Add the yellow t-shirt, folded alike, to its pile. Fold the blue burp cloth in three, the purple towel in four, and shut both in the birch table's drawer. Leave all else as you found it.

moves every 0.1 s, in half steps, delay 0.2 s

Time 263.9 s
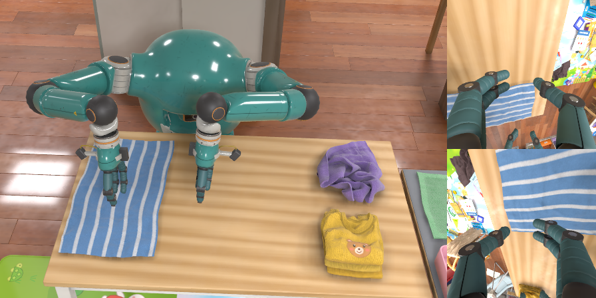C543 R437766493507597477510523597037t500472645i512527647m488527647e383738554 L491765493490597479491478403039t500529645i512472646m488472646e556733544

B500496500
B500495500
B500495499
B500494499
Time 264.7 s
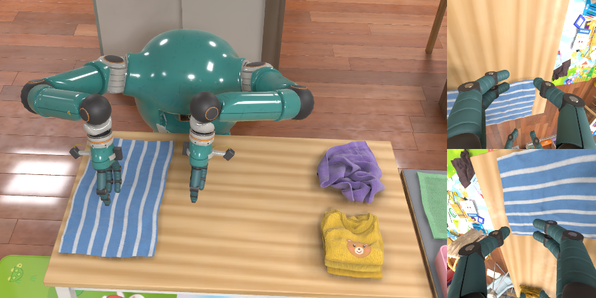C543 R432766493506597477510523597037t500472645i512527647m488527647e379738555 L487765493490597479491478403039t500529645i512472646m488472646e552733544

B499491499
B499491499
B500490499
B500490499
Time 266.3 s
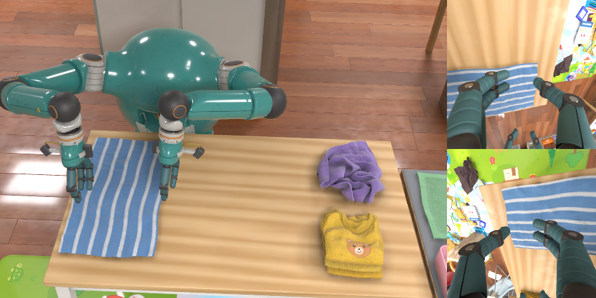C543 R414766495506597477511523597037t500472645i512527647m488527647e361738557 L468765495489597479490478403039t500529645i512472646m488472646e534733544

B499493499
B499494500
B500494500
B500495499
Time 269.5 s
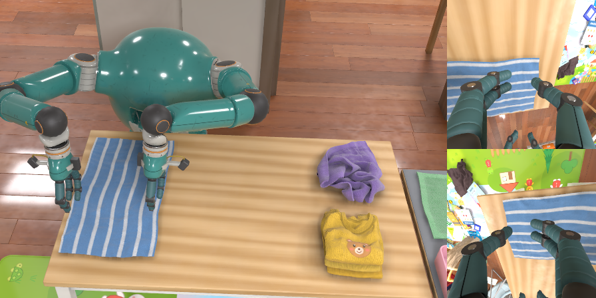C543 R406773491505599484509516598029t500476645i512523646m488523646e358741555 L460772490493599485492484402032t500525645i512476646m488476646e523735542

R495538474510498502500t500495503i500504502m500504502 L489538472508498496500t500490497i500508498m500508498
R495536474509498504500t500495502 L491536473510498497500t500504501i500498501m500498501
R495534474509498504500 L492536476510498497500t500504501m500498501
R494532476507498503500 L492536476508498496500
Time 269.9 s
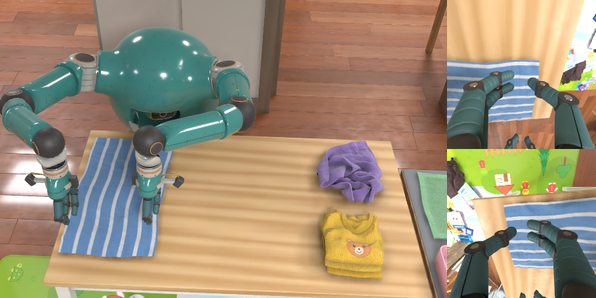C543 R405781485504600492506508599019t500482644i512518646m488518646e364745551 L458781484495600492494492401019t500517644i512481645m488481645e514740539

R494532476507498503500i500501500m500501500 L492536476508498495500
R497532475509498504500 L492534476508498496500
R498532476509498504500 L492534476508498496500
R498528478507498503500 L495532479508500496500
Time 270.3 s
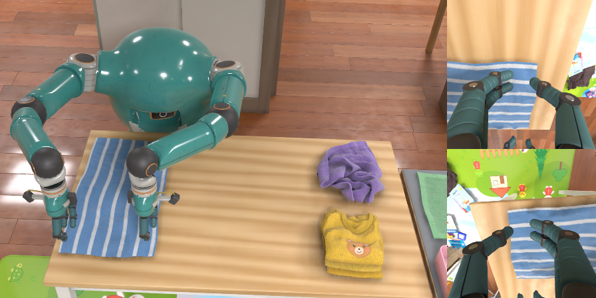C543 R404788480502600499505501600027t500478645i512522647m488522647e372748548 L456789479498600499495499400027t500522645i512478646m488478646e503744538

R496516488 L495520490
L500506496
R500500500
hold
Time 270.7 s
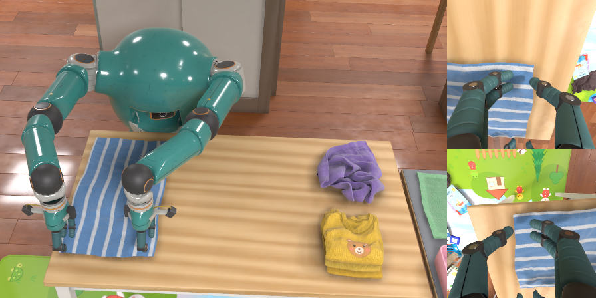C543 R403793477501600504504496600027t500477645i512522647m488522647e383751545 L455794476500600504496504400027t500522645i512478646m488478646e490749539

R500502500 L500500500
R500508500 L501508498502498501500
R500514500502500501500 L501516496
R500520500 L500520494
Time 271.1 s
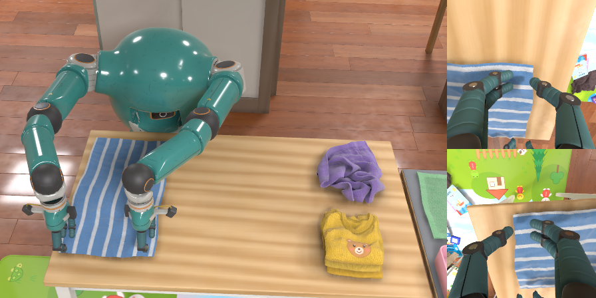C543 R403793477500600503504497600027t500477645i512522647m488522647e383751545 L455794476500600503496503400027t500522645i512478646m488478646e490749539

R502520501 L500520494
R499518502502500501500 L500520494503500499500
R500516500 L501520496
R500512500 Le476510506
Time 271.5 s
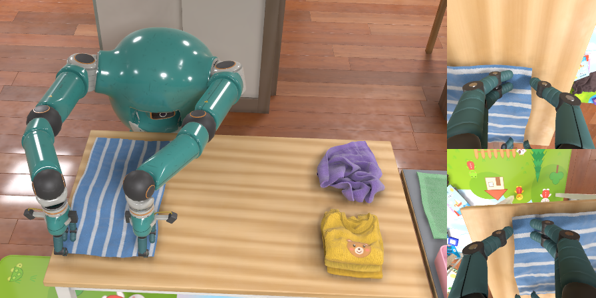C543 R403797477500600505504495600027t500477645i512522647m488522647e383753545 L456798475500600504496504400027t500522645i512478646m488478646e488751539

L503504499
Rt500499501
hold
Rt500498501
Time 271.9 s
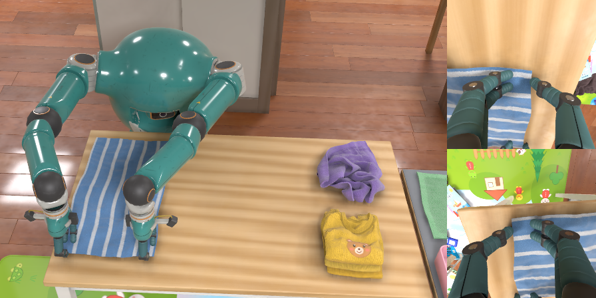C543 R403799477500600505504495600027t500478645i512522647m488522647e382754544 L456801474500600505496505400027t500522645i512478646m488478646e481754541

L501502498
L501504498e510500495
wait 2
R500504504t500503501i500495500m500495500 L499502502t500497501i500503500m500504500
R501504509t500504501 L499502508i500504500
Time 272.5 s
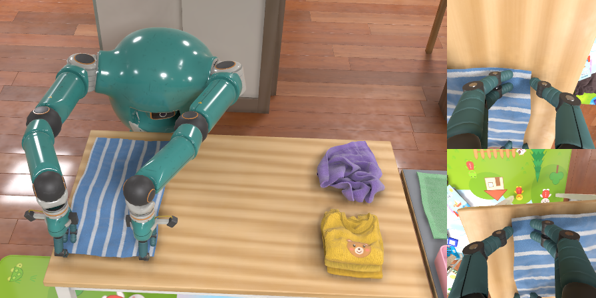C543 R403799477500600505504495600027t500478645i512522647m488522647e382754544 L456801474500600505496505400027t500522645i512478646m488478646e483753540

R500506511500500500500t500505500i500495500m500495500e474496505 L500504511t500496500i500504500m500504500
R500506511t500506500i500494500m500494500 L502504511498500499500t500495500i500504500m500504500
R498506510t500506500i500495500m500495500 L500504511t500495500i500504500m500504500
R501506509501500498500t500506500i500494500m500494500 L501504509t500495500i500504500m500504500
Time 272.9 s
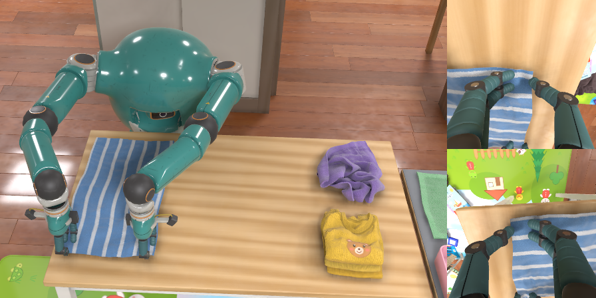C543 R404798478500600504504496600021t500480646i512518647m488518647e379753545 L456801475500600505496505400022t500520646i512481646m488482646e490752538

R499506508t500506500i500494500m500494500 L500504506t500495500i500504500m500504500
R500506506t500506500i500494500m500494500 L500504504t500495500i500504500m500504500
R500506504t500506500i500494500m500494500 Lt500495500i500504500m500504500
Rt500506500i500494500m500494500 L501504503499500502500t500495500i500504500m500505500
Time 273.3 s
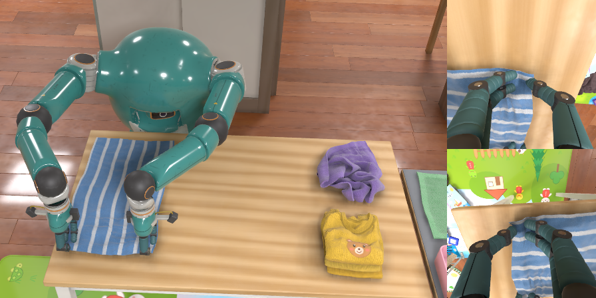C543 R404798480500600503504497600009t500486646i512512647m488512647e375753546 L456801477501600503497503400013t500515645i512485646m488486646e496752537

Rt500506500i500494500m500494500 Lt500495500i500504500m500505500
Rt500506499i500494499m500494499 Lt500495500i500505500m500505500
R498506499t500507499i500494499m500493499 Lt500495500i500505500m500505500
Rt500509496i500493497m500492497 Lt500495500i500505500m500505500
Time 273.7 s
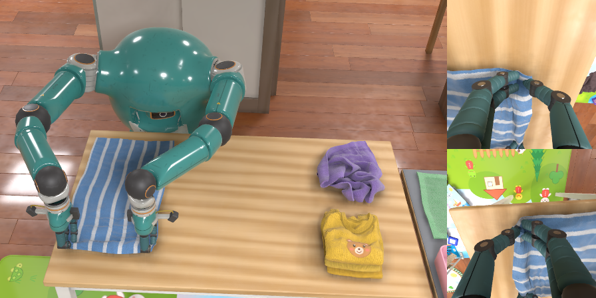C543 R404798480500600504504496600000t500491646i512506647m488507648e375753546 L456801478500600503496503400003t500510646i512490646m488490647e499752537

Rt500522488i500483491m500482491 Lt500499500i500505500m500506500
Rt500533478i500473484m500473484 Li500506500m500505499
Rt500535475i500471482m500471482 Li500506500m500502499
Ri500472483m500472483 Lt500490496i500505497m500508496
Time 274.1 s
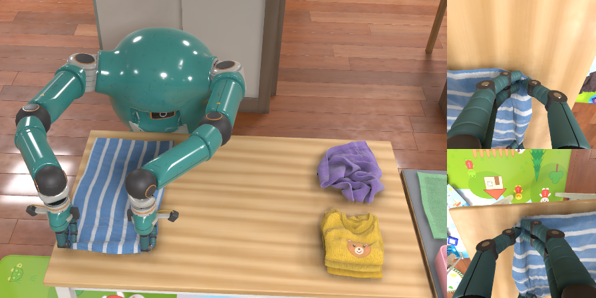C543 R404798480501600504504496600000t500492647i512505648m488505648e375753546 L456800478500600503496503400000t500508647i512494647m488492648e499751537

Lt500477488i500514492m500518491
Rt500533477 Lt500467479i500522486m500526486
Lt500467477i500524485m500528484
hold
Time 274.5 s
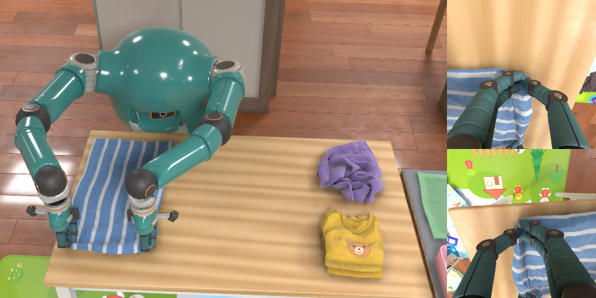C543 R404799481501600504504496600000t500495645i512503646m488504647e375753546 L456801478500600503496503400000t500507646i512497646m488494647e499751537

Li500522486
R498502499 L501502498
R497490501499500502500 L501490503
R498478506497500501500 L502478507
R498468510 L504466512498500499500
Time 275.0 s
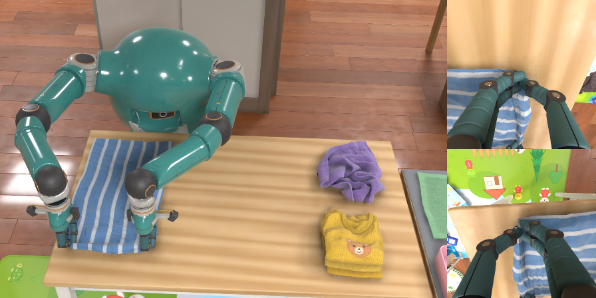C543 R404798481501600504504496600000t500495645i512503646m488504647e375753546 L456800478500600503496503400000t500503644i512499645m488496647e498751537

R498462516496502500500 L504460518496500499500
R500456523496500500500 L503454525494500500500
R499452532494500500500 L503454531493500502500
R500452540491500501500 L502452539491500501500
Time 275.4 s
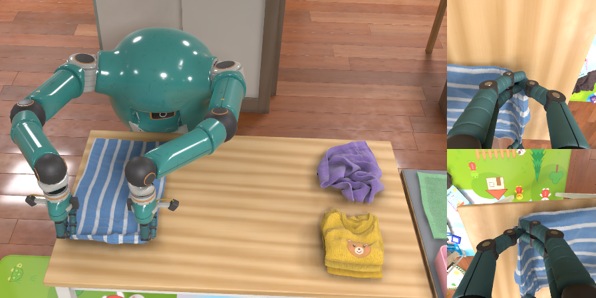C543 R404791483500600501504499600000t500495645i512503646m488504647e371750547 L456793481500600501496501400000t500503644i512499645m488496647e502747537

R500458545491500501500 L502458546491500501500
R501466548491500501500e457478524 L502466546491500501500
R501474549492500499500t500532477e453480529 L504474546492500499500
R499478553492500499500 L504480551492500499500
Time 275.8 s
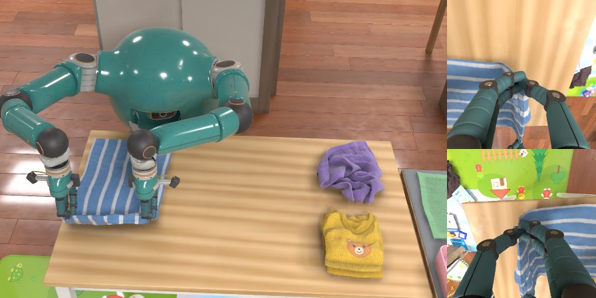C543 R404781492500600494504506600000t500495645i512503646m488504647e362746552 L457783490499600494496494400000t500503644i512499645m488496647e513741539

R501482554492502499500 L503482555491500501500
R500488556491502501500 L503488555491500501500
R500492556493500502500 L504494553492500499500
R501500554494500500500 L504500553492500499500e529486513
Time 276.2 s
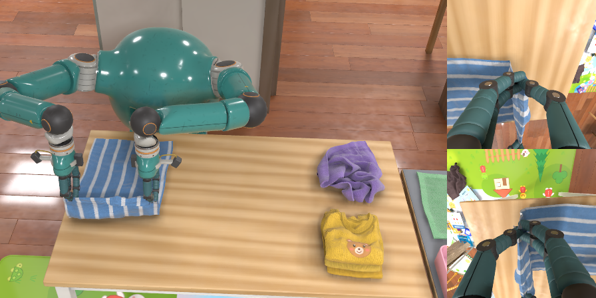C543 R404777503500599487504513599000t500495645i512503646m488504647e353743558 L457778501499599487496487401000t500503644i512499645m488496647e522737541

R501506554492500499500 L504504553491500501500e529486513
R501510554491500501500 L502510552491500501500
R501512554493500502500 L502514552491500501500
R500516551494500500500 L503518548494500500500
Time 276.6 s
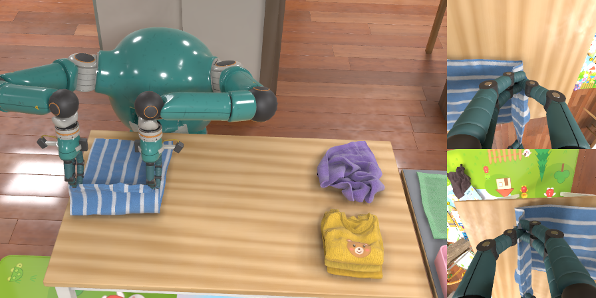C543 R405777515499598480504520598000t500495645i512503646m488504647e345742563 L458778513499598480496479402000t500503644i512499645m488496647e528734544

R501520549492500499500 L503520548494500500500
R499526547492500499500e476498525 L502524546491500501500
R499530547494500500500e479500522 L503530544491500501500
R500536545493500502500 L502538541492500499500
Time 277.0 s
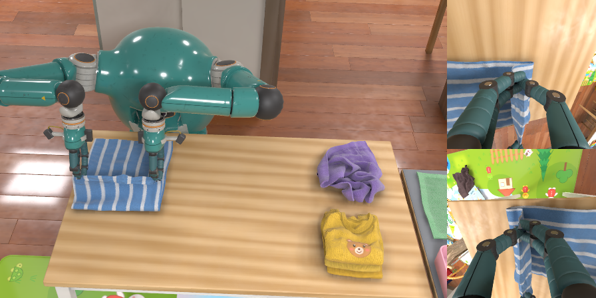C543 R405781526499596473504527596000t500495645i512503646m488504647e339743568 L458782524499596473496473404000t500503644i512499645m488496647e532734545

R501538537493500502500 L502538535494500500500
R499522521 L501524520
hold
L500502500
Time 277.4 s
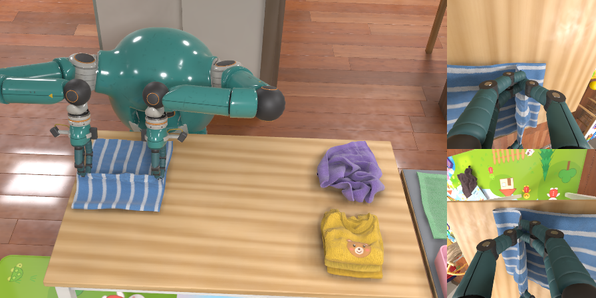C543 R406788534498595468503533595000t500495645i512503647m488504647e335744572 L458789532498595468496467406000t500503644i512499645m488496647e534735545

hold
R499504502500500500500 L501504503
R500514511498500499500 L501512509498500499500
R500522517496500500500 L501522515496498500500
R499524519496500500500 L502526518494498500500e496500499
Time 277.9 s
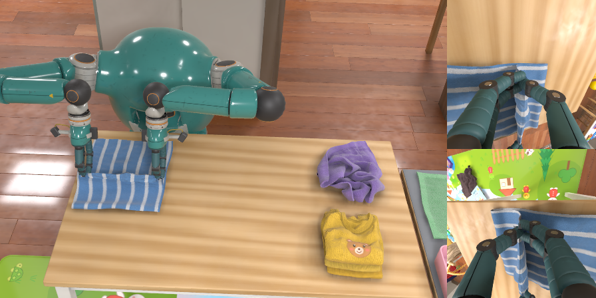C543 R406788534499595467503533594000t500495645i512503647m488504647e335744572 L458790532498595468496468405000t500503644i512499645m488496647e534735545

R499526519496500500500 L502526518e498498499
R499526521 L501524520496500500500
R497522518498500499500 L500522517
R498512510498500499500 L501512509498500499500
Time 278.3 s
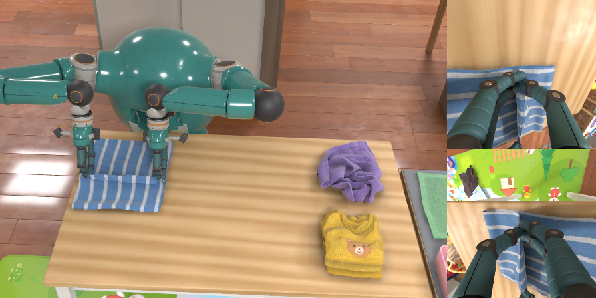C543 R406793538499593464503536593000t500495645i512503647m488504647e333745573 L459795536498593464497464407000t500503644i512499645m488497647e533736545

hold
hold
hold
R499500502t500525483i500480488m500479487 L499500502t500477484i500516490m500519488
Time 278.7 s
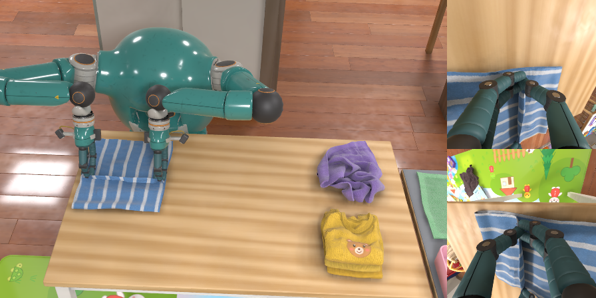C543 R406796541499593463503537593000t500495645i512503647m488504647e333746574 L459798538498593463497462407000t500503644i512499645m488497647e532736544

R499500504504502501500t500506494i500498496m500497495 L501500503503500499500t500496495i500499498m500502496
R499498502t500486500i500515500m500515499 L501498503504500500500t500516500i500483501m500485499
R498496499504500500500t500480501i500520500m500519500 L500496500506500500500t500522502i500479502m500481500
R500496500506500500500t500478502i500521501m500521501 L498496499506500500500t500523503i500479503m500481501
R500496500506500500500t500488501i500512501m500511501 L498494499506500500500t500512501i500489501m500489501
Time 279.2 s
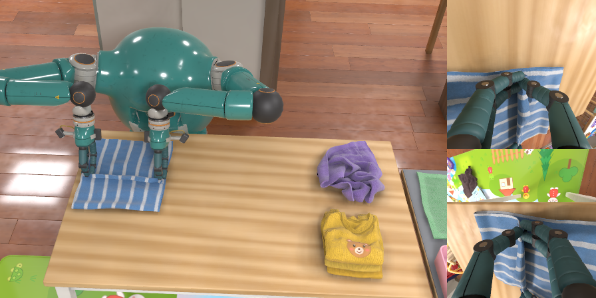C543 R406796541498593464504536593001t500491644i512509645m488509645e333746573 L459797539499593465497465407000t500508643i512493644m488491645e532736544

R500494500509500499500t500497500i500504500m500504500 L500494500506500500500t500504500m500496500
R501492498509500499500m500499500 L501494498509500499500i500499500
R501492498511500500500i500499500 L499492497511500500500
R500488496513500500500 L500488496513500499500
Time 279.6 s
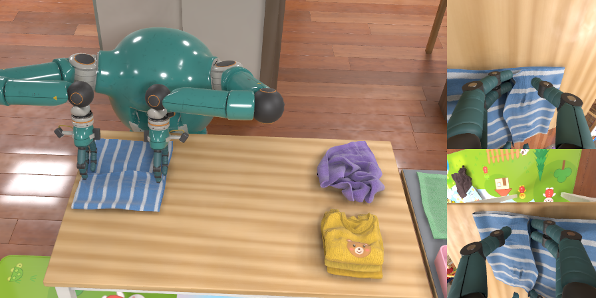C543 R406794541499595470504530595032t500475645i512524646m488524646e333746573 L459796539499595469496469405031t500525645i512477646m488477646e533736545

R500486494515500499500 L500486496515500499500t500499500
R500484494517500500500 L500484496517500500500
R500484494517500500500 L500484494517500500500
L501490496511500500500
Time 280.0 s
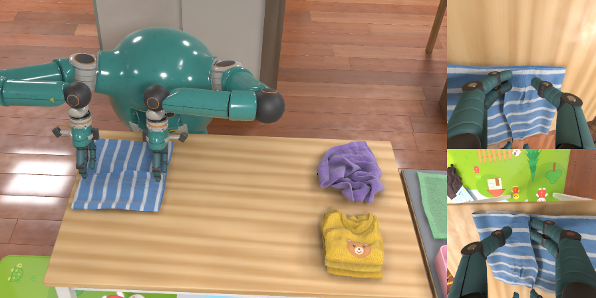C543 R406792541499598480504520598030t500476645i512523646m488523646e334745572 L459794538499598480496480402031t500525645i512477646m488477646e534737545

R500498500503500499500e501492503
hold
R500500500500500500500
B499500500
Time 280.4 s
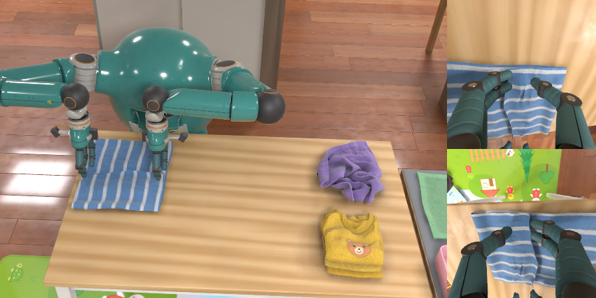C543 R406790540500599486504514599030t500476645i512523646m488523646e336744571 L459792538499599486496486401030t500524645i512477646m488477646e534737545

R500500500 B491496502
B477491506
B465486508
B462484509
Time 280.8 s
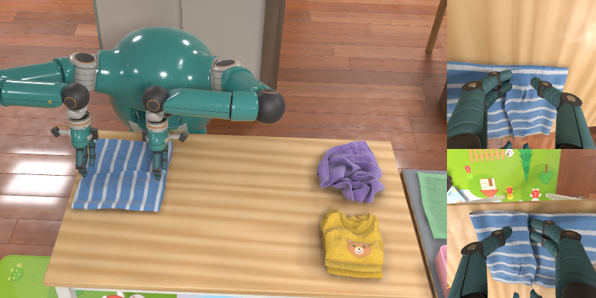C543 R406791542499599487503513599030t500476645i512523646m488523646e335744572 L459792540499599487497487401030t500524645i512477646m488477646e534737546

B467486508
L500502496 B480492505
hold
hold
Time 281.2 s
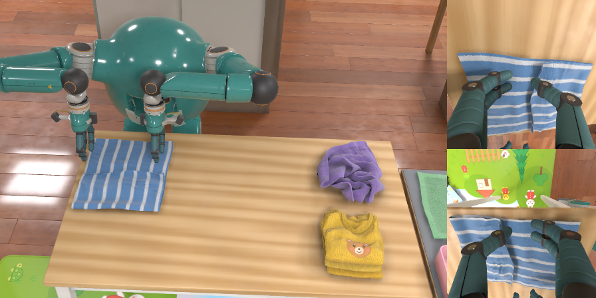C543 R403790558500599486501514599030t500476645i512523646m488523646e332744585 L456791557500599486499486401030t500524645i512477646m488477646e531737564

hold
hold
hold
hold
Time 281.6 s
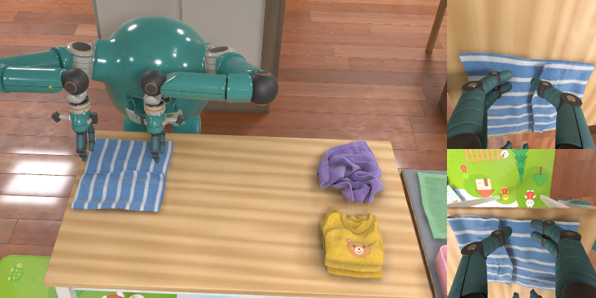C543 R403790557500599486501514599030t500476645i512523646m488523646e332744586 L456792556500599486499486401030t500524645i512477646m488477646e531737565

hold
R504502517502500501500t500502500i500499500m500499500 L503502516502500501500t500499500i500501500m500501500
R508502535504502500500t500506498i500495499m500496499 L507502533504502500500t500494499i500505499m500504499
R509502540506502500500t500502500i500498500m500499500 L509502538504502500500t500498500i500502500m500501500
R509504540506502500500t500499500i500500501 L507504537506502500500t500494498i500505499m500505499
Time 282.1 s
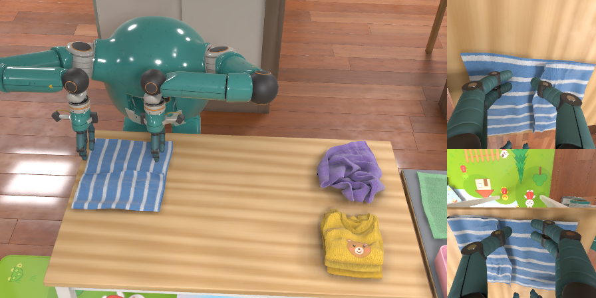C543 R403790559500599487501513599030t500476645i512523646m488523646e332744586 L456792558499599487499487401030t500524645i512477646m488477646e531737566

R509504540506502500500i500502501 L507504537506502500500t500502501i500498501m500499501
R509502540504500500500 L507504537507502498500
R509502540504500500500 L507504537
R509504540507502498500 L507504537506500500500
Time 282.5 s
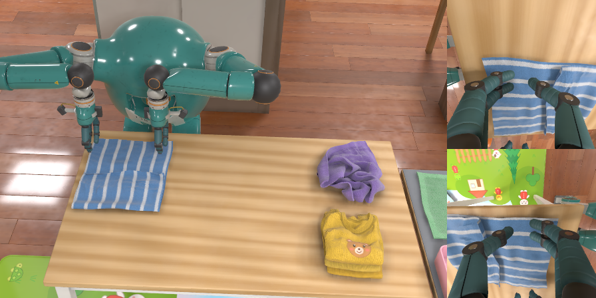C543 R405791568499600491503509600027t500477645i512522647m488521646e333743586 L458793566499600491498491400022t500519644i512481646m488480646e533737566

R511504540507502498500e506490500 L509504538506502500500t500501500
R509504538506502500500 L508504535506502500500
R505502521 L505502521
hold
